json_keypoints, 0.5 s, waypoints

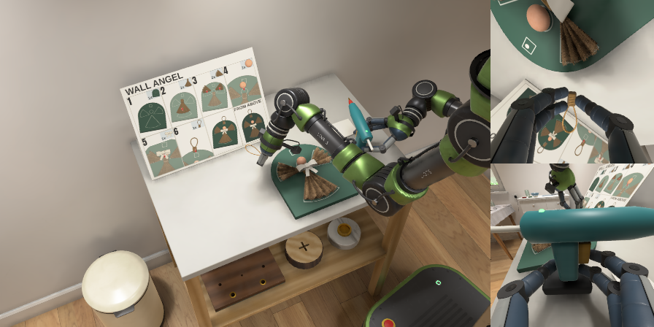R 485 44 81, 41 85 -32, 91 -42 5, 35, tips 0 -29 146, 12 31 146, -12 14 147. L 626 309 82, 35 -2 -94, -42 89 -18, 9, tips 0 13 145, 12 -14 145, -12 -13 145. Base. Camera -158 886 1234, 53 -34 -77, -59 -80 -5
{"right": {"points": [435.2, -58.2, 118.6, 460.1, 55.8, 79.4, 509.6, 32.7, 82.1], "thumb": [0.0, -29.4, 145.6], "index": [11.5, 30.6, 146.3], "middle": [-11.5, 14.3, 147.0]}, "left": {"points": [583.7, 311.6, 193.9, 619.9, 322.2, 79.0, 632.1, 296.2, 84.2], "thumb": [0.0, 12.7, 144.7], "index": [11.5, -13.8, 145.1], "middle": [-11.5, -13.4, 145.3]}, "base": [0.0, 0.0, 0.000]}

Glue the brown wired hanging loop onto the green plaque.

{"right": {"points": [435.2, -58.5, 119.4, 467.0, 52.3, 80.5, 502.9, 35.6, 82.5], "thumb": [0.0, -19.3, 143.4], "index": [11.5, 22.7, 144.5], "middle": [-11.5, 4.3, 143.5]}, "left": {"points": [608.7, 216.1, 204.7, 624.8, 226.1, 85.8, 622.0, 206.3, 85.4], "thumb": [0.0, 8.0, 143.1], "index": [11.5, -10.0, 144.0], "middle": [-11.5, -8.5, 143.6]}}
